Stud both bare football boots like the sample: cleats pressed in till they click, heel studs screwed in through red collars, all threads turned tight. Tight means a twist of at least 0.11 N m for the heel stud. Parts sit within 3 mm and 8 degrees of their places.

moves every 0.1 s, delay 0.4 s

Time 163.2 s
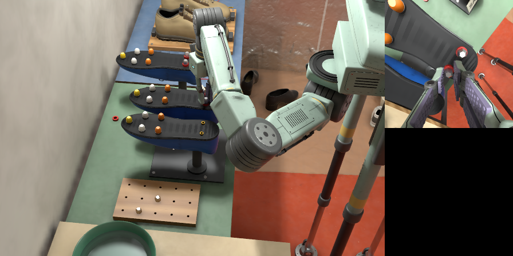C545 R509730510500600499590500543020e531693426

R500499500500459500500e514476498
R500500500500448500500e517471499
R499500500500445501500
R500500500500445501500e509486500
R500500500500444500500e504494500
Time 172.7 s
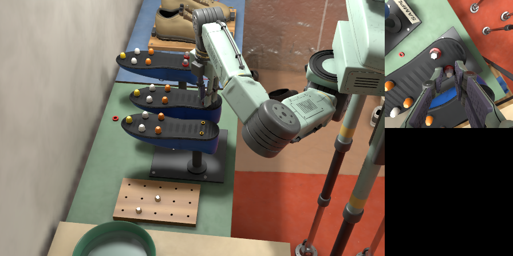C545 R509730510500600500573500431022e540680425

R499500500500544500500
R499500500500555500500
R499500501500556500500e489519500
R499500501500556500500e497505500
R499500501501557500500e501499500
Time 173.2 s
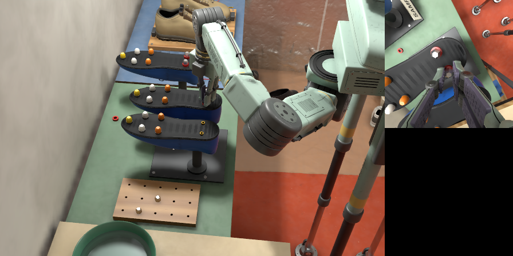C545 R509730510500600500573500432014e539681425

R499500501501558500500e501500500
R499500501500557500500e498503500
R499500501500557500500e499502499
R499500502501558500500e501498500
R499500502501558500500e499502500
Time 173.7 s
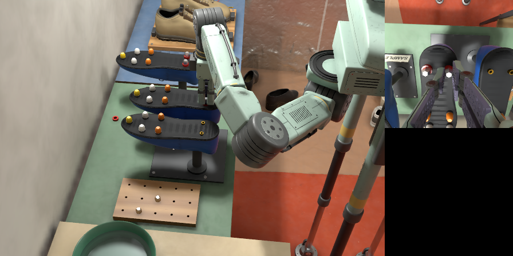C545 R509730509500600500481500402014e534689425

R499500502501557500500e499501500
R500500502501558500500e501498500
R500500502501558500500e500501500
R500500502501558500500e500501500
R500500502501559500500e498504500
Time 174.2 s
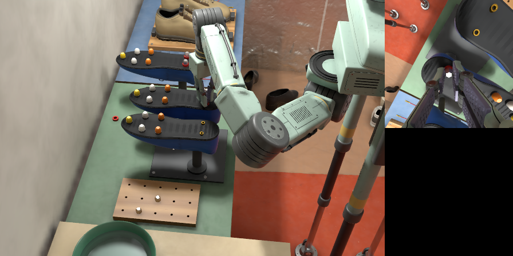C545 R509730509500600500407500464014e534689425

R500500502501559500500e498503501
R501500502500558499500e501498499
R501500502500557499500e499499501
R501500502500557499500e498502500
R501500501500559499500e499501500
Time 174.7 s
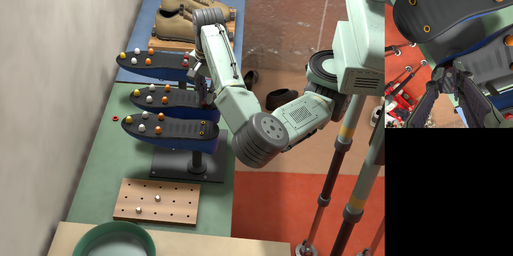C545 R508730509500600500422500562014e534689425

R501500501500558499500e500500500
R501500501500557499500e500499500
R501500501500557499500e494509501
R501500501500551500500
R501500501500543499500e488522502
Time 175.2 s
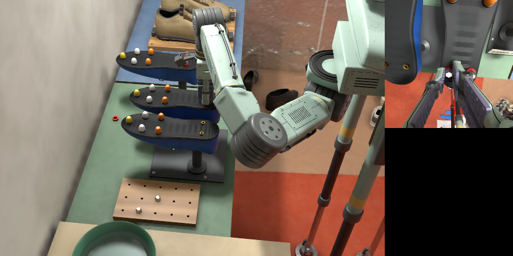C545 R508730510500600499513501599014e534689426

R501500500500525499500
hold
hold
hold
R501500500501500500510
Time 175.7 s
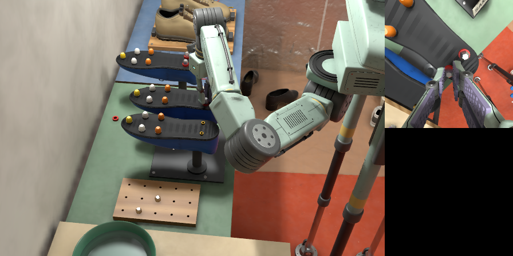C545 R508730510500600499588501548014e530695426

R501500500501500500508
hold
hold
R499500500500488500500
R499500500500466500500e509481499
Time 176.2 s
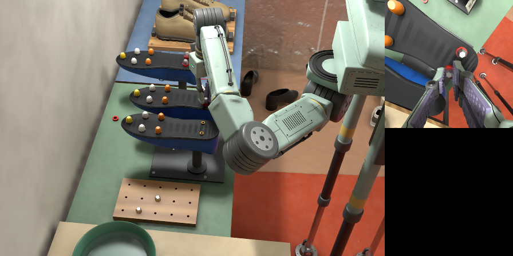C545 R509730510500600500591500541016e530696426

R500500500500449500500e515471498
R500499500500444500500e518469497
R500500500500442500500e518469500
R500500500500443500500
R500500500501444500500e507489501
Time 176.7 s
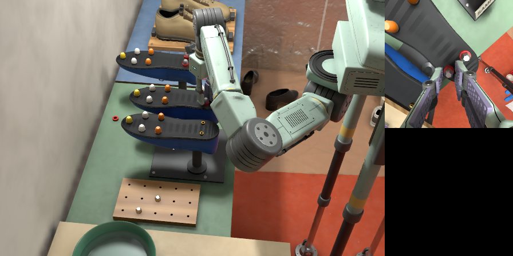C545 R509730510500600500574500567022e532693426

R500499500501443500500e500501499
R500500500500443500500e499502499
R500500500500443500500e501499500
R500500500500443500500e500500501
R500500500500443500500e498504500
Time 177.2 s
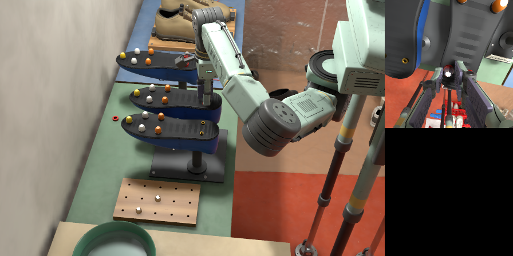C545 R509730510500600500479500598022e539680426

R500500500500443500500e501499500
R500500500500443500500e502497500
R500500500500443500500e499501500
R500500500500443500500e498503500
R500500500500442500500e500499501
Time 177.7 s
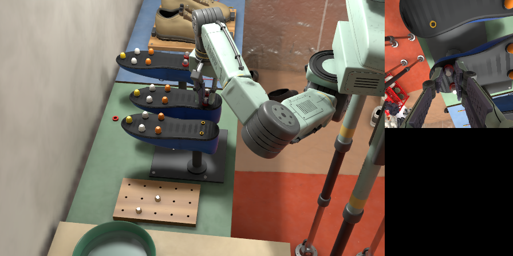C545 R509730510500600500405500531022e539681425

R500500500500442500500e500499501
R500500500500444500500e500500500
R500500500500444500500e500500500
R500500500500442500500e499502500
R500500500500443500500e500500500
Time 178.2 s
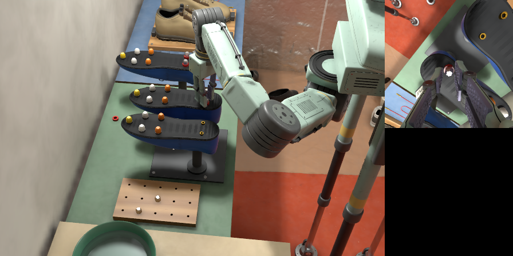C545 R509730510500600500426500433022e539680425

R500500500500444500500e501498500
R500500500500443500500e500499500
R500500500500449500500e499502499
R500500500500460500500e497505499
R500500500500473500478
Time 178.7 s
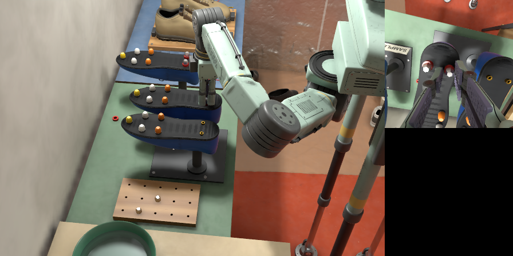C545 R509730510500600500519500402022e539681425

R500500500500486500500
R500500500500495500500
R500500500500498500500
R499500500500512500500
R499500500500534500500
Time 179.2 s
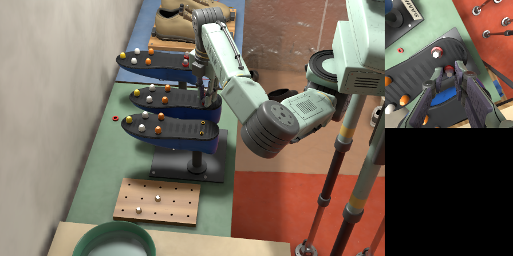C545 R509730510500600500578500438022e539681425

R499500500500550500500
R499500500500556500500e490518500
R499500501500557500500e495509500
R499500501501557500500e499502500
R499500501501558500500e499502500
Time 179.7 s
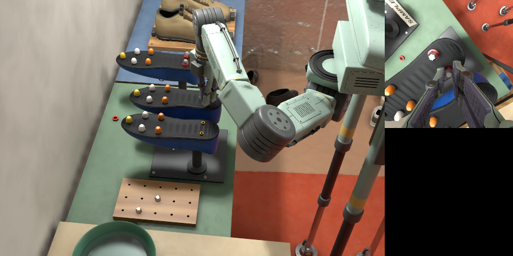C545 R509730510500600500559500419014e537684425

R499500501501558500500e500501500
R499500501500557500500e501498500
R499500501501557500500e501499500
R499500502501559500500e500500500
R499500502501557500500e500500500
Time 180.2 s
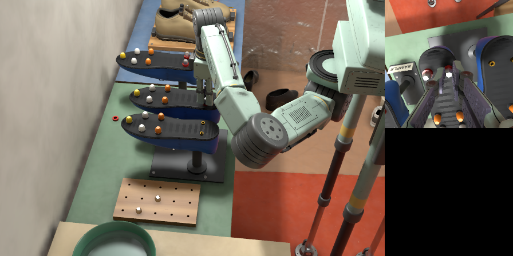C545 R509730509500600500462500408014e534689425

R499500502501558500500e500500500
R499500502501558500500e498503500
R500500502501557500500e499501501
R500500502501558500500e501499500
R500500502501557500500e500501500
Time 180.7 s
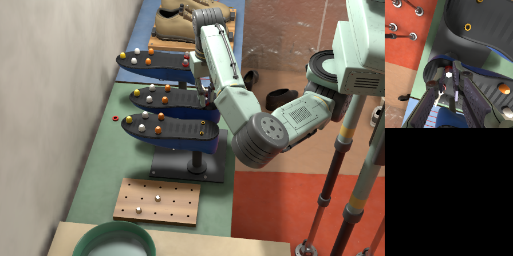C545 R509730509500600500401500485014e534689425

R500500502501558500500e500500500
R500500502500558499500e496504501
R500500502500558499500e498501501
R501500501501558499500e502497500
R501500501501558500500e500502500
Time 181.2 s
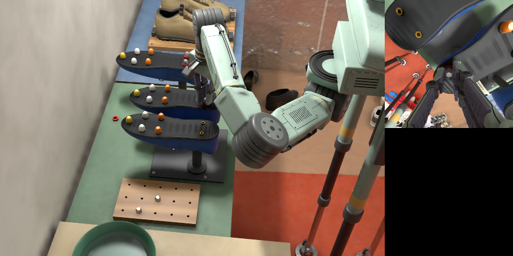C545 R508730509500600500436500577014e534689425

R501500501501558500500e500502500
R501500501500558499500e495509500
R501500501500553499500
R500500501500547499500e487523503
R500500501500534500500
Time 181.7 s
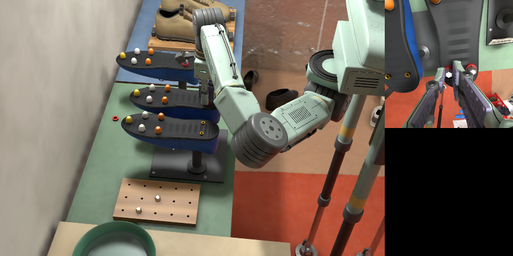C545 R508730510500600500534500594014e534689425

R500500500501517500500
hold
hold
R500500500500500500510
R500500500500500500508
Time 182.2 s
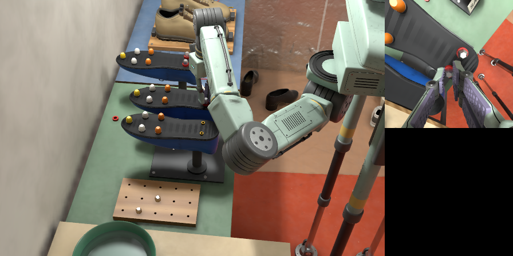C545 R509730510500600499591501542014e530697427

hold
hold
R500500500500496500500
R500500500500476500500e506488498
R500500500500455500500e512476497
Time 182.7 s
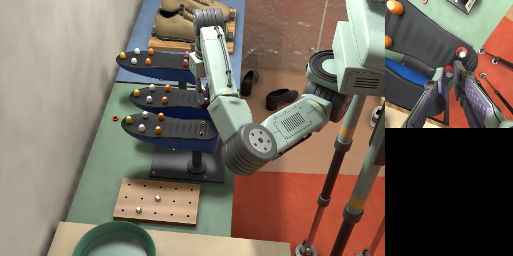C545 R509730510500600500591500541017e529698427

R500500500500445500500e516470497
R500500500500444500500e517470498
R500500500500443500500e518469499
R500499500501443500500e513480500
R500499500501443500500e509488500
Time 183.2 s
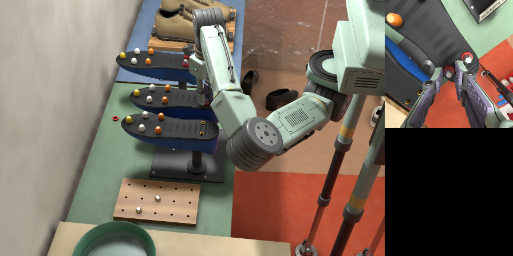C545 R508730510500600500566500575022e532693426

R500500500500444500500e503496500
R500500500500443500500e499501500
R500500500500443500500e499503499
R500500500500442500500e500501500
R500500500500441500500e500500500
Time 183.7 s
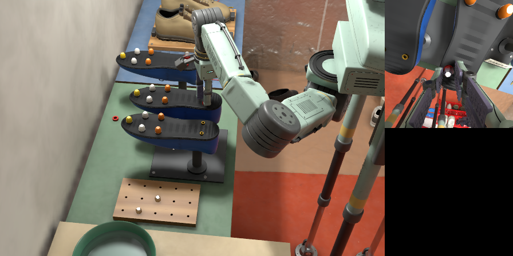C545 R508730510500600500469500595022e539681425

R500500500500442500500e500499500
R500500500500444500500e500500500
R500500500500443500500e498504500
R500500500500443500500e501499500
R500500500500443500500e502496501
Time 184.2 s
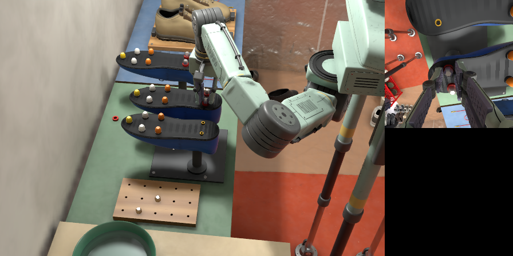C545 R508730510500600500402500521022e539681425

R500500500500443500500e499501500
R500500500500442500500e497505500
R501500500500443500500e501498500
R501500500500443500500e501498500
R501500500500443500500e499501500
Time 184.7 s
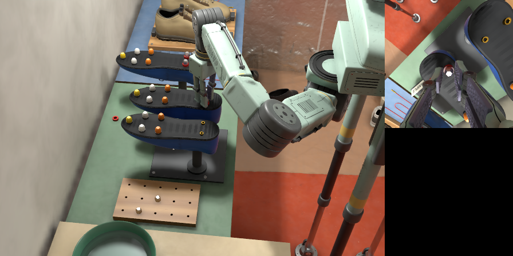C545 R509730510500600500432500426022e540680425

R501500501500442500500e499502500
R501500502500444500500e499500501
R501500502500455500500
R500500501500466500478e501496501
R500500500500480500500
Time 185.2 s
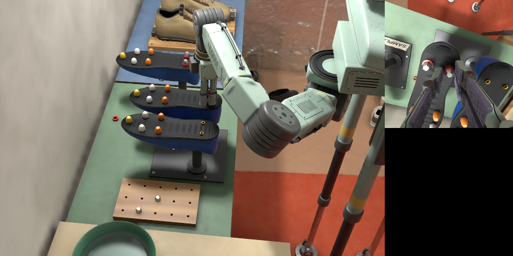C545 R509730510500600500530500405022e539681425

R500500500500490500500
hold
R499500501500503500500
R500500500501523500500
R500500500501544500500
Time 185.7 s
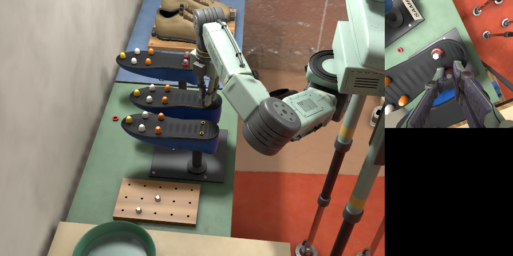C545 R509730510500600500579500439015e539679426

R500500499500555500500
R500500499500557500500e492516499
R500500499500557500500e498506499
R499500499500557500500e500502499
R499500499500557500500e502499499
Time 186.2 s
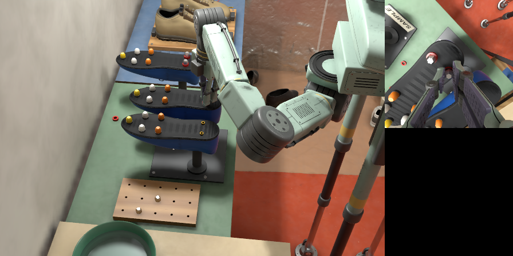C545 R509730510500600500559500419014e537685425

R499500499500558500500e501501499
R498500500500557500500e500502499
R498500500500557500500e502497499
R498500500500557500500e500500500
R498500501500558500500e499501500
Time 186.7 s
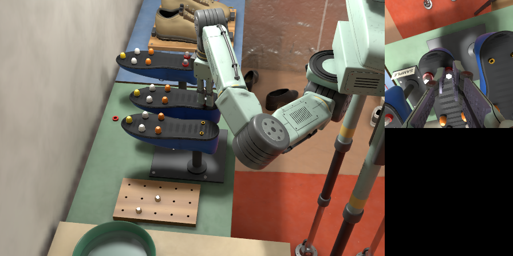C545 R509730509500600500452500412014e535689425

R498500501500558500500e501496501
R498500501500558500500e499499501
R498500502500557500500e497503501
R498500502500557499500e497501502
R498500502500557499500e499497502
